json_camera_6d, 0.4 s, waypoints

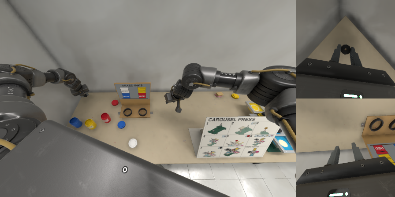R 148 19 654, -6 30 95, -98 17 -12, 38. L -550 -31 862, -18 35 92, 84 -42 33, 28. Base. Head 20 52. Camera 729, 0 -62 -78
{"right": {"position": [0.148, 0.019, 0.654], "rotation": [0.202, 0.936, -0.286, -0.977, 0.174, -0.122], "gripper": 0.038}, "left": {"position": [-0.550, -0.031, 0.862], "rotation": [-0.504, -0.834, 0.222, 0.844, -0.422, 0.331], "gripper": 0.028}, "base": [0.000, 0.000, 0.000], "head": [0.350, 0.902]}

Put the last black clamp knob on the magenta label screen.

{"right": {"position": [0.149, 0.023, 0.652], "rotation": [0.203, 0.933, -0.295, -0.977, 0.175, -0.121], "gripper": 0.038}, "left": {"position": [-0.544, -0.035, 0.858], "rotation": [-0.511, -0.831, 0.218, 0.839, -0.428, 0.336], "gripper": 0.000}, "base": [0.000, 0.000, 0.000], "head": [0.348, 0.902]}
